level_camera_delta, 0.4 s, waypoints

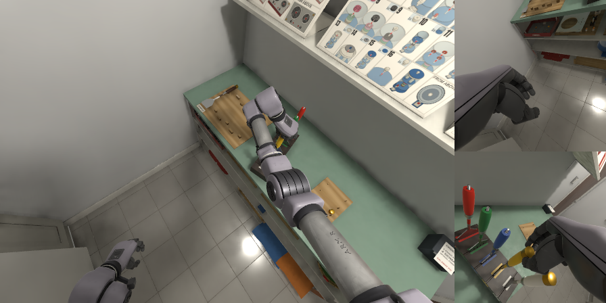R 248 669 409, 0 100 0, 94 1 -35, 21, tips 14 30 124, 22 66 126, 5 65 125, -12 43 55, -28 41 51. L -339 779 -64, 3 98 -21, 7 -21 -98, 26, tips 15 -26 124, 22 -68 126, 5 -68 126, -11 -40 66, -27 -38 59. Base. Camera 993, 0 90 44, 100 0 0

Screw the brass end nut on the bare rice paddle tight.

R499501499499404500508t501495500i500503500m500504500r500498505l500498504 L500500500500500500501t500500500i500500500m500500500r500500500l500500499 B500500500
